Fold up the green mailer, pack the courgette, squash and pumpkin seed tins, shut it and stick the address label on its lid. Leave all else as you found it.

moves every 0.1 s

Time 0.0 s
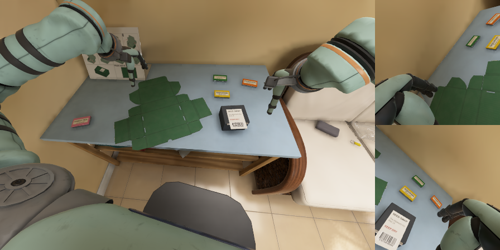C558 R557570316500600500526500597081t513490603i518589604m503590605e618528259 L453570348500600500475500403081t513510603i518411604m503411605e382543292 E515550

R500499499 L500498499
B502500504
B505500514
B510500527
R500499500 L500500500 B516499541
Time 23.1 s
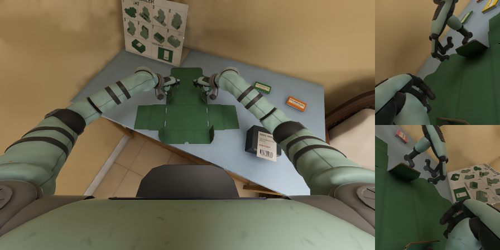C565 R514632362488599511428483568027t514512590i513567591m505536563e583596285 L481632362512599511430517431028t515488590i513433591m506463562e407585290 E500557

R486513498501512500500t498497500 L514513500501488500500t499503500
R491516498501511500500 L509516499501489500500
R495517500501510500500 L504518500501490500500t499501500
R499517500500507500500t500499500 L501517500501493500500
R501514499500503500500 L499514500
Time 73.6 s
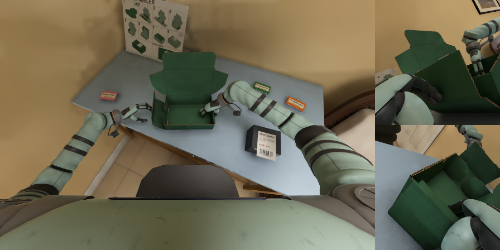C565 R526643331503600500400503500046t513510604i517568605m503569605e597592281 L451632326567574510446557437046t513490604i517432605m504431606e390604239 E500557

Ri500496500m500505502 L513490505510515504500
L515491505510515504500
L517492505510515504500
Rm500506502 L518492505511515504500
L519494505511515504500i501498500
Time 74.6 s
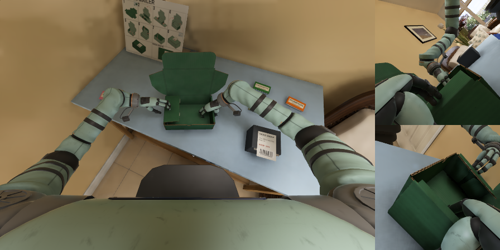C565 R526643331503600500400503500046t513510604i518569605m503569605e597592280 L472628329553585503415553494046t513490604i518431605m504431605e398603263 E500557

Rm500507502 L513502498501503516500m499499500
L508503499499501518500
L506503500498500518500
L504503501499500518500
L503506500499500519500
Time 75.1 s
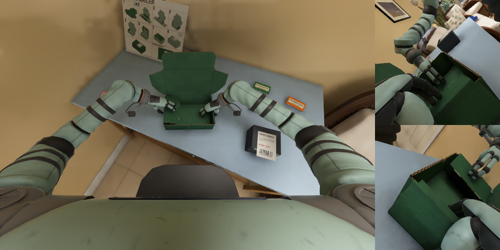C565 R526643331503600500400503500046t513510604i518569605m503569605e597592280 L475630329522598502403522495047t513490604i518431605m503430605e397596273 E500557

L502509500499500518500i499500500
L501506500499500511500m501501500
Rt499500500
Lm501502500
hold
L500500500t500497500m500501500
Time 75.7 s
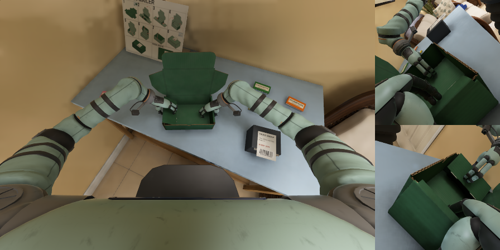C565 R526643331503600500400503500047t512510604i518569605m504569605e597592280 L474633329509600501401509495047t513490604i517431605m504430605e398592278 E500557

R502505499500499498500 L500501501500502502500t500495500m500500501
R501505499500498498500 L501502503500504504500t500495500m500500501
R501505499 Lt500496500m499500500
Lt500496500m500501499
Rt501500500 L499502499500500502500t500499500
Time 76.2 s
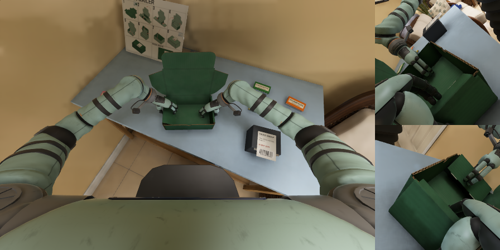C565 R526643331503600500400503498046t512510604i518567605m503570605e597592280 L474634330505600500400505498042t513485604i517431605m503429605e399591280 E500557

L497504499t500494499i500505500m500503500
Ri500499500 L497505500500500502500
L496505500500500503500i500506500m500503500
L496505500500500503500t500497500m500503500
L496504500500500502500t500497500i500506500m500503500
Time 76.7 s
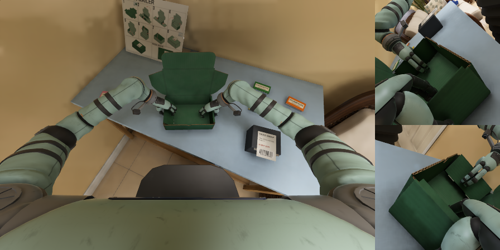C565 R526643331503600500400503498046t513510604i518568605m503570605e597592280 L473636330501600500400501498034t513479604i517433605m503432605e399591280 E500557

L496504499m500503500
Ri501500500 L496504499
L496503500
hold
hold
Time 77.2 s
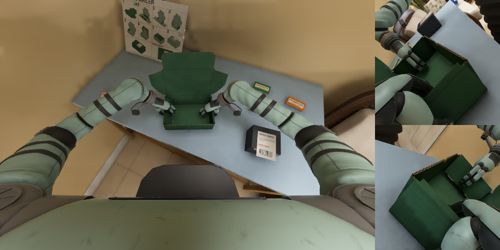C565 R526643331503600500400503498046t513510604i518568605m503570605e597592280 L472637330501600500400501499032t513477604i517433605m503433605e398592279 E500557

R499499500500500500500 L499499500500500500500
Ri499500500
Ri499501500 Lt500498499i500506499m500504499
Rm499501500 Lt500497499
Rm499500500 Lt500497500
Rm499499500 Lt500496500i500505500
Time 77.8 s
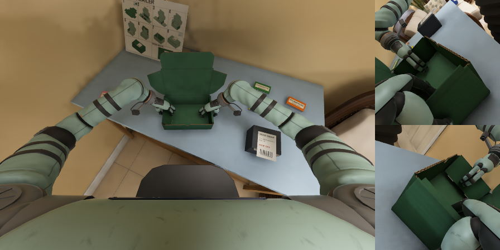C565 R526643330503600500400503498049t513510604i518568605m503574606e597592280 L472637329501600500400501499028t513477603i517437605m503436605e398592279 E500557

R501501499m500498500 L500500499t500495499i500506499m500502500
R502503498500500498500m500497500 L498503498t501493498i500507499m500503500
R502505498500500496500m500496500 L497506498500500501500t501492498i500508499m500504500
R502506498m500495500 L498505498t501492498i500508499
Rm501494500 Lt501492498i500509498m500504499
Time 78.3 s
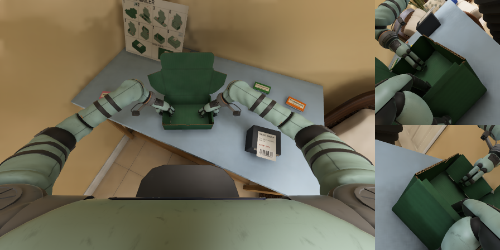C565 R526643331504600501400504498048t513510604i517568605m502574605e597592281 L471639329500600500400500498022t513473603i517439605m503438605e399592279 E500557

Rm501494500 Lt501491498i500509498m500504499
Rm501493500 Lt501491497i500510498m501504499
Rm501493500 Lt501490497m501504499
R503505499m501494501 Lt502488496i500511498m500504499
Ri501500500 L499502499t502487496m500505499
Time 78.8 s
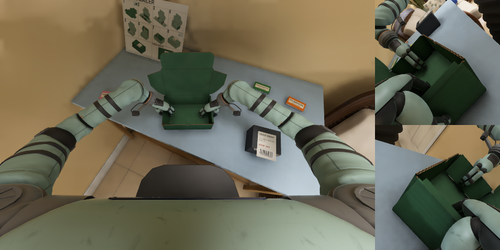C565 R526643330504600500400504498046t513510604i517569605m504568605e597592280 L471639329500600500400500498019t513472603i517441605m503440604e399592279 E500557

L498502499t502486495i500511497
R503505499 L497503499t502486495i500512497m500505499
Ri501500501 L497503499t502486495i500514496m500506498
Rm500498501 L497503499
L497503499t502487495i500515496m500507498
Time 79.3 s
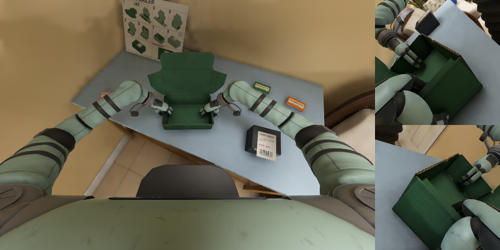C565 R526643331504600501400504498046t513510604i518569606m504568605e597592280 L470640330500600500400500498012t513466601i517443604m503442604e398592278 E500557

Rm500498500 L497503499
Rm500499500 L497503499t502487495i499516495m501507498
Lt502487495i499516495m501507498
Ri501499500 Lt502486494i499516494m500507498
Lt502486494i500516494m500507498
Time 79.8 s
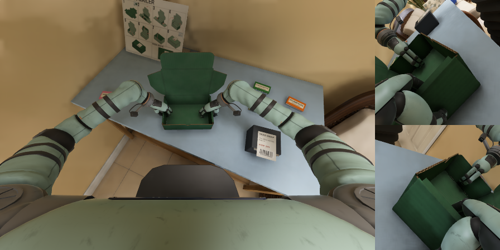C565 R526643331504600500400504498046t513510604i518569605m504568605e597592280 L469640329500600500400500498004t513463600i516447604m503446603e398592278 E500557

Lt502485493i500517494m500507498
Rm499500501 Lt502484492i500518493m500508497
R503496499500499499500 Lt502482491
R504479500500499501500i501498500 Lt502487495i500514495m500506498
R500464499500500502500i500499500 Lt501492498i501511497m501504499
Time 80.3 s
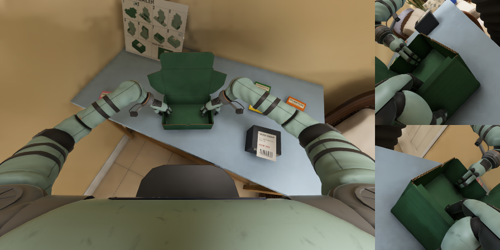C565 R527637330503600501400503498046t513510604i519568605m503569606e599590280 L469640329500600500400500499004t513463601i516447604m503446604e397592277 E500557

R493461494i499500500m500500499 Lt501496499i501509498m501503499
R485463490500500499500 Lt500498499i501507498m500502499
R479467486499500497500 Lt500499500i500505499m500501500
R481476488499500497500 Lt500499500i500504499
R491489494 Lt500499500i500503499m500500501
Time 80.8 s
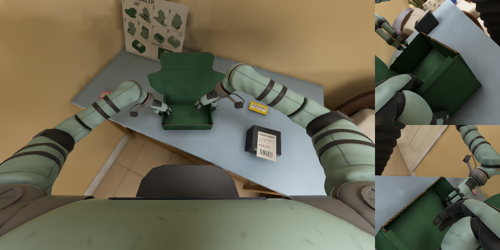C565 R519621325506600500400506498046t513510604i518568605m503569605e600582286 L469641329500600500400500498007t513466603i517448605m504447604e398592277 E500557

Li500504499
R501499499500500500500 Li500503499
Lt500499500
hold
R489498497503502499500t500506500i500494500m501495500 Li500502500
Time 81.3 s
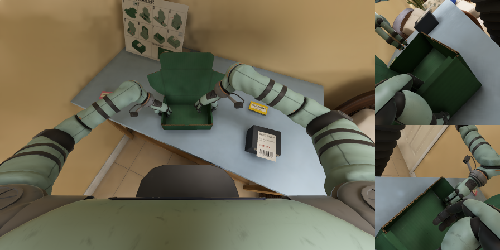C565 R519621325506600501400506499046t513510604i518568605m503568605e600582287 L469641329500600500400500498007t513467603i518448604m503446605e397592277 E500557

R472498494507505499500t500511500i500489500m501489500
R460498492510508498500t500512500i500488500m500488500e475513508 Lm500501500
R457498491511509498500t500511500i500489500m500488500 Li500503499
R456498490512508498500t500503500i500494500m500495500
R456498490512508498500t500503500i500496500m500496500
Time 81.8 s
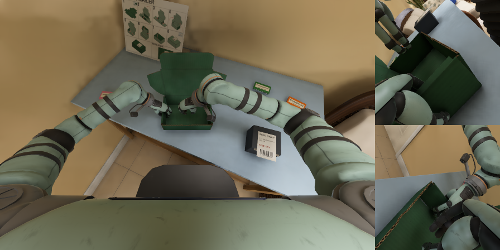C565 R497620321512598518401509515018t513523605i518553606m504554605e586587291 L469641329500600500400500499007t513467603i518448605m503447605e398592277 E500557

R457499491511508499500t500499500m500499500
R458501492509507499500t500507498i500494498m500497499
R462502495506504499500t500502500i500500499m500499500e461510502
R468503497t500505499i500498499m500498499 L500499499
R478503498t501509497i500495498m500497499
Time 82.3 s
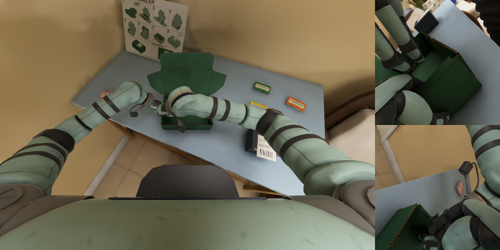C565 R477622319515595528403509524010t513528604i518550604m504551605e566592294 L469641329500600500400500498007t513467603i518448605m503447605e398592277 E500557

Rt501515495i500490497m500495498 Li500502500
R499499499t499497501i500504501m500502501
hold
R501499499 Lt501497499
Li500503499
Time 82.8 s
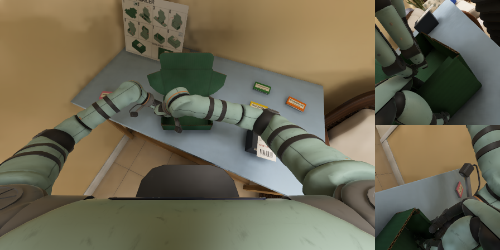C565 R476622319515595528403508524013t512527604i518552605m504552605e563592294 L469641329500600500400500498007t513467603i518448605m503447605e398592277 E500557

R501499499
R502499499
Lm500501499
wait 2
Rt500485500i499484494m501485492
Rt500479500i499480491m501481489
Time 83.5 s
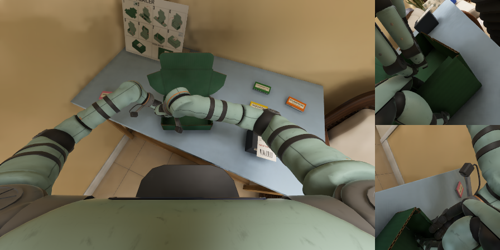C565 R476622319515595528403508524013t512524604i517549604m504549604e564592294 L469641329500600500400500498007t513467603i518448605m503447604e398592277 E500557

Ri499483491m500482488
Ri500491493m500488488
Ri500495494m500493490
Ri500496494m500496491
Ri500497494m500498492
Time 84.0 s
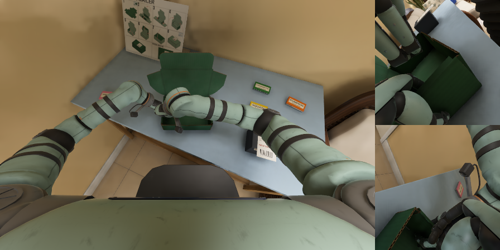C565 R476622319515595528403508524010t512506604i517530591m504528585e564592294 L469641329500600500400500498007t513467603i518448605m503447604e398592277 E500557

Ri500498494m500499493
Ri500498494m500500493
Ri500498494m500501494
Ri500499493
Ri500499494
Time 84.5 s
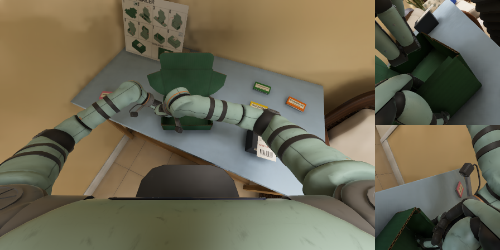C565 R476622319515595528403508524009t512505604i517526581m504528575e564592294 L469641329500600500400500498007t513467603i518448605m503447604e398592277 E500557

R500500499i500500495
R495508499501501500500
R491516499501502500500
R492518499501501502500
R496517499501501504500
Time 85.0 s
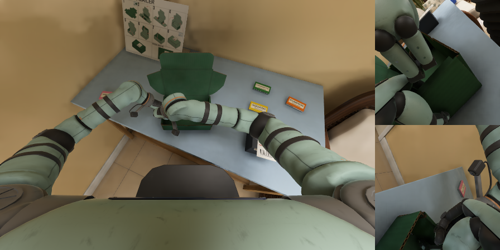C565 R473627319515595528404508525009t513506604i517526576m504528574e561595292 L469641329500600500400500498007t513467603i518448605m503447604e398592277 E500557

R500513499500500502500
R502510499500500499500 L501500499
R503511499i499502503 L501501499
R504512499i499504507m501500501 L500502499
R504512499500500500500i500506510m501500502 L500502500t501497499
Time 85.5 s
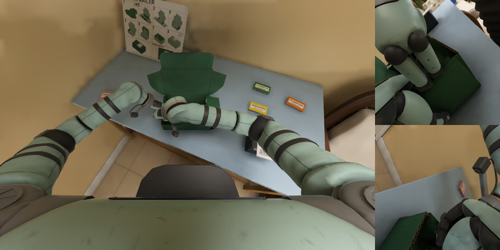C565 R472631320512595529404505526007t513506604i516524572m505528573e561596291 L469642329500600500400500499007t513467603i518448605m503447604e398593277 E500557

R505513498i501509513m501500504 L501502500
Ri502511514m500501504 L501503500
R505513499501499499500i502512514m500502504 L500503500
Rm499502501 L500502500
R504514500i499512512m499501499 L500502501
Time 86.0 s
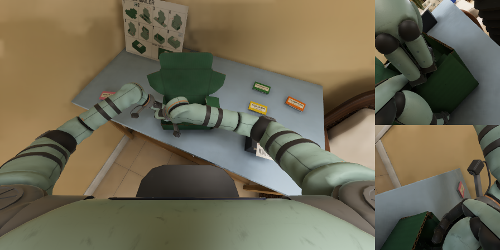C565 R472631320510595529403502525009t513506604i520526578m505529578e562597291 L468643330500600500400500498007t513468603i518449605m503447604e398594278 E500557

Ri497510509m499500495
Ri497507506m500499497
Ri498504504 Lt501496499
Ri500502502
Ri501502503 L500499500
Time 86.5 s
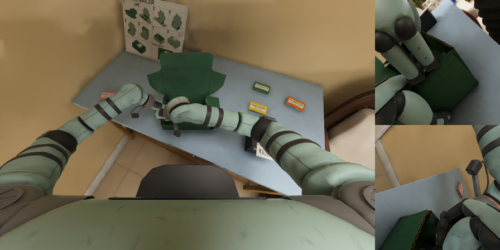C565 R472631320509595529403502525009t513506604i514526575m505528574e563597291 L468644330500600500400500499007t514468603i518449605m503448604e398594277 E500557

Ri502502504 Lt500498500m500500501
Ri504504507 Li499501500
Ri503506510m500500501
Ri501509513m500500503
Ri499511514m500500504
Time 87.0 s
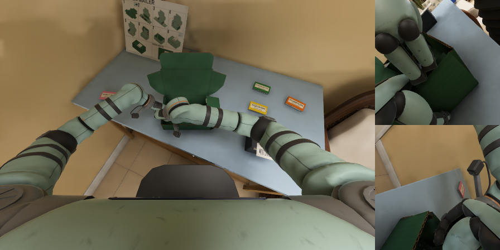C565 R472631320510595529403502525008t513506604i519524575m505528575e563597291 L469644330500600500400500499007t514468604i517449605m503447605e398594278 E500557

Ri499512512
Rm500500501
Ri499511508m500500498
Ri498509505
Ri498506502m500500498
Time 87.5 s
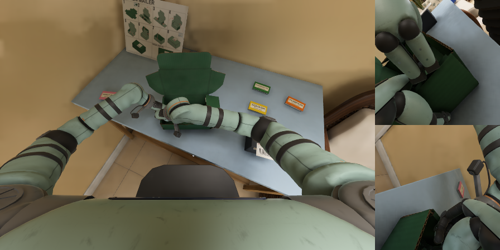C565 R473631320509595529403502525010t513506604i515528577m505528576e563597291 L468644330500600500400500499008t514468604i517449605m503448605e398594278 E500557

R502513500i500503502
Ri500501503 Lt499497499
R503512499i501500506
Ri503500506
Ri503501508
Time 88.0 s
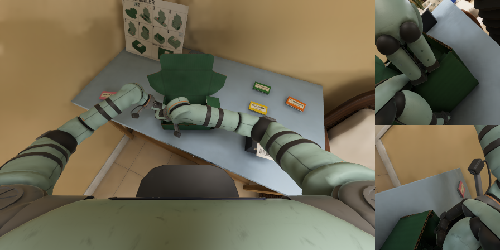C565 R473632320510595529403502525008t513506604i516524574m505528575e563597291 L469644330500600500400500499007t514468604i517448605m503447605e399594277 E500557

Ri503504509
Ri501507510m500501500
Ri499510509
Ri498510507m500501501
Ri498510504 Lt500499500i500501500
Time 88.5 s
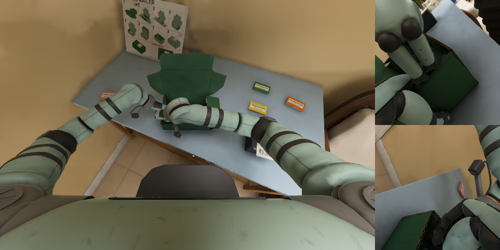C565 R473632320510595529403502525009t513506604i518525577m505528575e563597291 L468644330500600500400500498007t513468604i517448605m503447605e398594278 E500557

Ri499510503 Lt500499500i501500500
Ri499508504m500499499 Lt500501500i500499500m500499500
Ri499506507m500499499 Lt500501500i500498500m500498500
Ri498503508 Lt500502500i499497500m500497500
Ri499500506 Lt500503500i500496500m500496500
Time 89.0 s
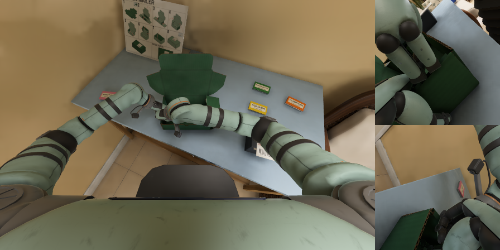C565 R473632320509595529403502525010t513506604i514528573m505528575e563597291 L468644330500600500400500499011t513470604i517447605m503446605e398594277 E500557

Ri501499505 Lt500510500i500490500m500492500
Ri503499505 Lt500515500i500483500m500486500
Ri504501507 Lt500517500i500479500m500482500
R503511500i503505510m500501501 Li501482499m500484499
Ri502508510m500501502 Li501492499m500489499
